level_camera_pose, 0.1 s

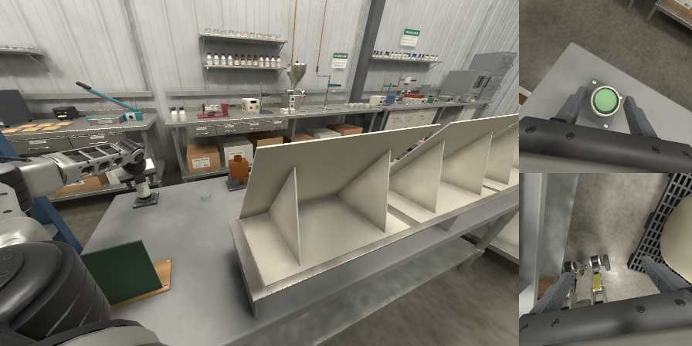R 430 141 33, 0 100 0, 80 0 -61, 110. L -474 359 594, -37 81 45, 77 0 64, 60. Base. Camera 446, 0 47 88, 100 0 0
R608535258500600500580500439110 L381590398463581545577500564060 B500500500

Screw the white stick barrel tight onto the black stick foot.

L381590398450581529550500587060
